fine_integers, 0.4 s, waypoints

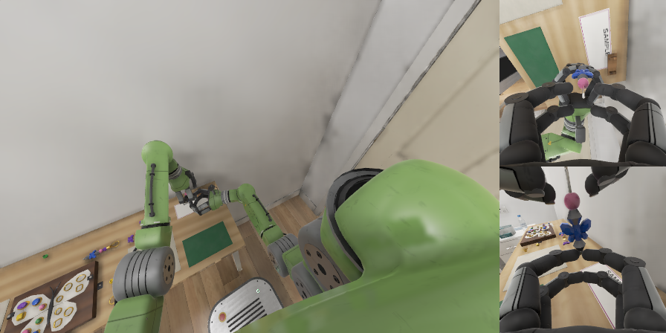R 549 10 112, 40 90 -16, 90 -42 -10, 3, tips 18 -12 131, 18 7 131, -18 6 130, -18 -6 130. L 541 -13 195, -1 -15 -99, 96 -29 3, 27, tips 18 22 131, 18 -21 131, -18 -20 130, -18 20 130. Base. Camera 101 -39 802, 56 -32 -76, -50 -87 0
54854,1004,11162,-16861,-9729,-13362,279,1839,-1156,13139,1842,723,13069,-1842,584,12985,-1842,-568,12994,54121,-1296,19547,24320,18011,-1470,2670,1850,2185,13064,1842,-2085,13056,-1842,-1983,13032,-1842,1973,13037,0,0,0

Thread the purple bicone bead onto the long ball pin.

54865,951,11144,-16861,-9729,-13362,5,1841,-262,12563,1742,-764,11989,-1842,-509,12342,-1842,618,12268,54514,-188,19895,24320,18012,-1468,2661,1852,2191,13050,1842,-2138,13089,-1842,-2044,13026,-1842,2109,13034,23,-1,-3
